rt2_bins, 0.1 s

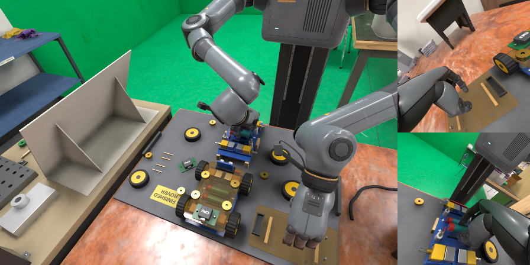R 509 -48 77, -4 -7 -100, -99 15 2, 3, tips 16 33 123, 25 60 125, 6 45 64, -14 43 57. L 744 186 64, 0 0 -100, -99 -13 0, 11, tips 17 -28 124, 25 -65 125, 6 -44 74, -13 -40 66. Camera 992 162 595, -56 -45 -69, -53 84 -12

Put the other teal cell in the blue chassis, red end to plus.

0 128 128 128 128 128 125 255 128 128 128 128 128 128 128 128 128 128 128 128 128 128 128 128 128 128 225 128 128 128 128 128 128 128 128 128 128 128 128
